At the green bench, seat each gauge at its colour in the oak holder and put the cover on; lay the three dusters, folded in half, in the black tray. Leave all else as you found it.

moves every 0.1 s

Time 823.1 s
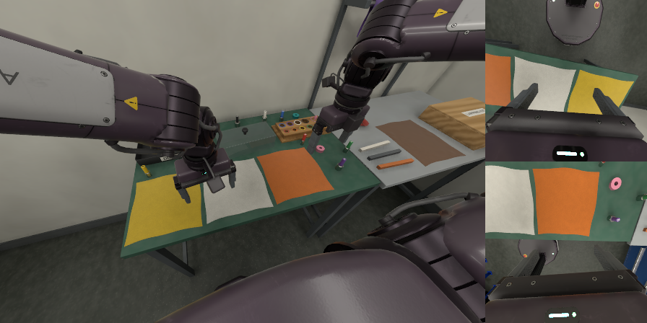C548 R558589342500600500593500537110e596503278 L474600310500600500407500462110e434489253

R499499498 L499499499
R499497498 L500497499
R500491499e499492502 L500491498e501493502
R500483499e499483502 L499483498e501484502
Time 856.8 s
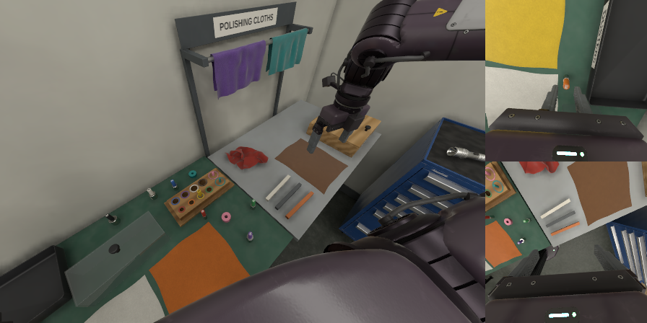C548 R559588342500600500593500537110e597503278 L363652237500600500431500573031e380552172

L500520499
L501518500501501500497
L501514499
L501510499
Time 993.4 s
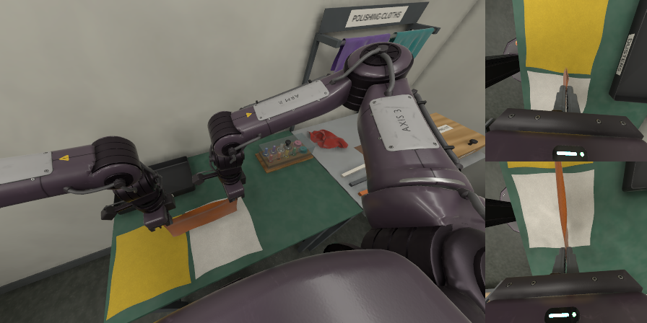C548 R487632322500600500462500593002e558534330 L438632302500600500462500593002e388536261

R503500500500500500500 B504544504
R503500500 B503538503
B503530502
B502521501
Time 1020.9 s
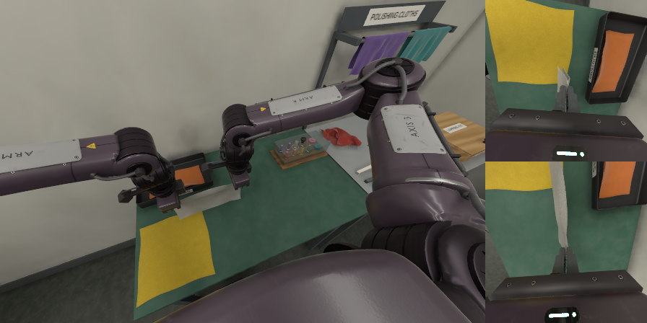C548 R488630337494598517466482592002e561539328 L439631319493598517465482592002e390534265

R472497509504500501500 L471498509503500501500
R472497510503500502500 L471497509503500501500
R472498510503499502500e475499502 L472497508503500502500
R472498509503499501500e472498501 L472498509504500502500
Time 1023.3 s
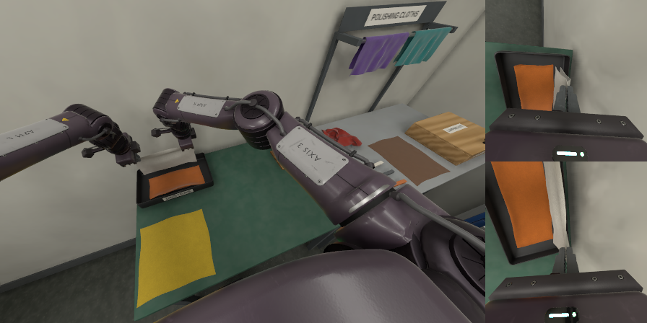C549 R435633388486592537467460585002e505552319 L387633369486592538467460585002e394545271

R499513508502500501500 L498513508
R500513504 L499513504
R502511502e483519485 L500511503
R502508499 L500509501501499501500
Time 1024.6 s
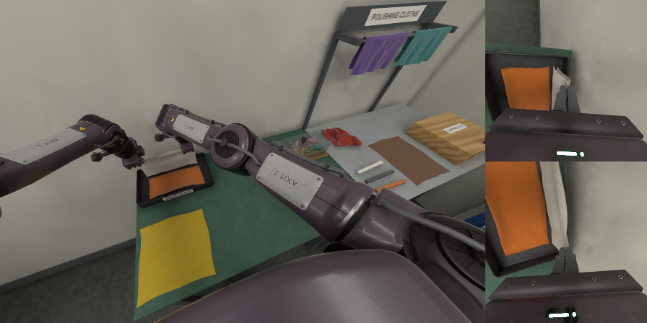C549 R433641392485591539467458584002e495562310 L385641373485591539467458584002e397551274

L503499498
hold
hold
R504498496
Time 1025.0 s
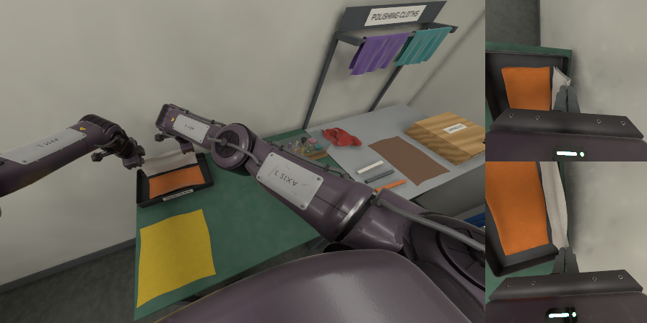C549 R433641392485591539467458584002e495562311 L385641373485591539467458584002e397551274

hold
hold
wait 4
R505499496
R505501494 L502501497
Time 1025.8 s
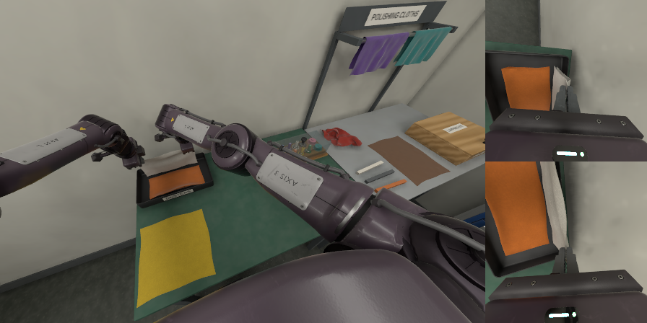C549 R433641392485591539467458584002e495562310 L386641373485591539467458584002e397551274

R506504492e503504502 L503504495
R507507491500500501500e504508504 L504506493499500500500
R509509489499500500500e508508507 L504507491
R510510486498500499500e513508510 L505507490
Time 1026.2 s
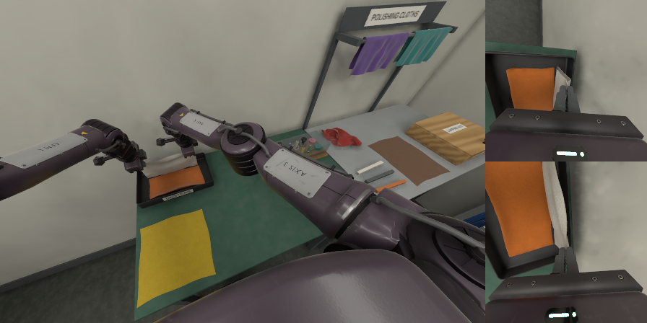C549 R434645389485591539467459585002e499564313 L387644370485591538467459585002e396552273

R509507486e518510513 L505507489499500499500e500501500
R508504488e516508511 L505507489
R508505489499500500500e509507505 L506507490
R507507489 L505508489499500500500
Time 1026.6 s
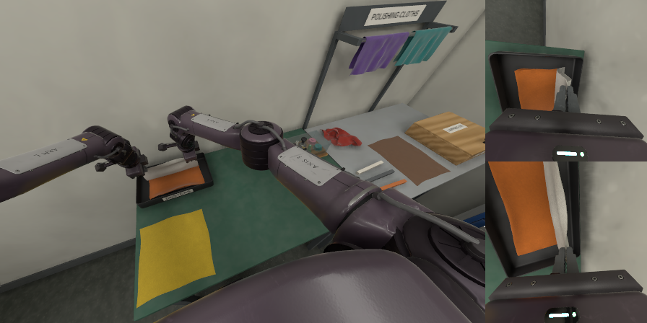C549 R436648385486592537467460586002e507567319 L388648366486592537466460585002e394551272

R506508488499500500500 L504508489498500499500
R505508489498500500500 L504508490
R506508489 L505508490499500500500
R506508489499500499500 L505508490499500500500
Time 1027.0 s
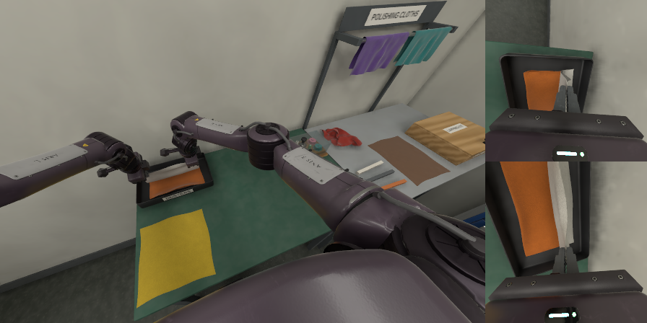C549 R438652381486593535466462586002e511569321 L390652362487593535466462586002e392552270

R506508490499500499500 L505508490498500500500
R505508489498500499500 L504508490
R505509490 L504508490499500499500
R505508490499500500500 L505508490499500499500
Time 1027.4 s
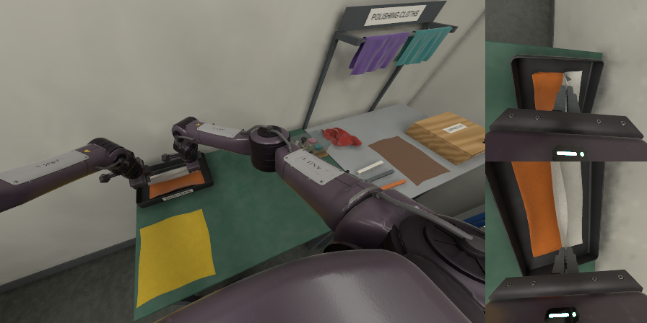C549 R439656377487594533466465587002e513571321 L391656358488594533466465587002e391554269

R506508490499500500500 L505508490498500500500
R506509490498500500500 L505508490498500500500
R505509490 L505509491
R505508490499500499500 L504509491499500499500
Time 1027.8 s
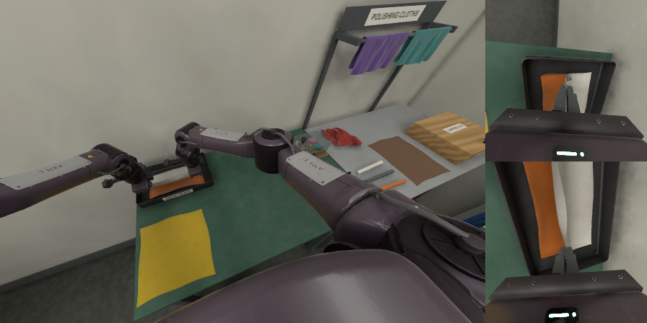C549 R441660373488594531466467588002e515573322 L393661354488594531466467588002e390556269

R505508491499500499500 L504508490
R505509490 L504508491499500500500
R505508491499500500500 L504508491499500500500
R505507492 L505507492
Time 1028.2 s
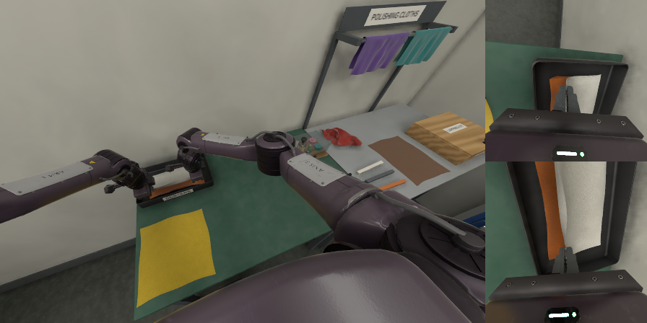C549 R442664370489595530466468588002e517576322 L394665350489595530465468588002e389557268

R504506493499500500500 L504506493
R504505494 L503505494499500500500
R503504494 L502505494
R503504495 L503504495
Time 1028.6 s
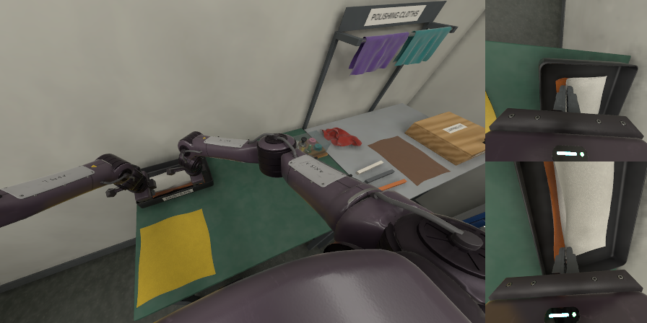C549 R443667367489595529466469589002e518577322 L395667348489595529465469589002e389559267

R503503496 L503502496
hold
hold
R502499499
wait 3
R503499499
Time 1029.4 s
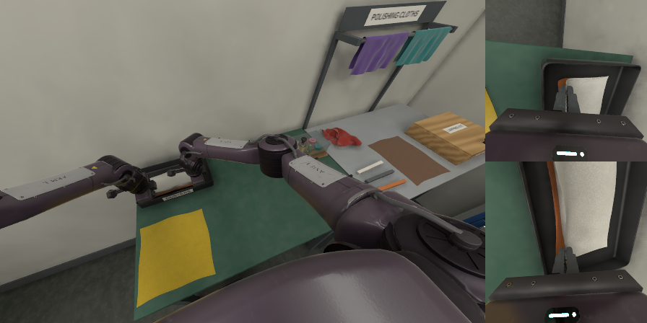C549 R443668367489595529466469589002e519578322 L396668348489595529465469589002e389559267

hold
R503498499 L501499499
hold
hold
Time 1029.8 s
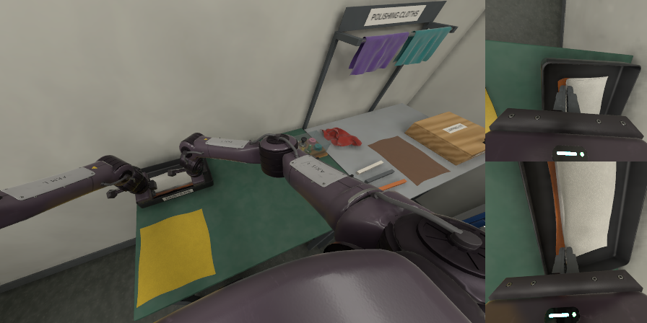C549 R444668367489595529466469589002e519578322 L396668348489595529465469589002e389559267

hold
R501499499500500500512 L500499499500500500512
hold
hold
R502499499
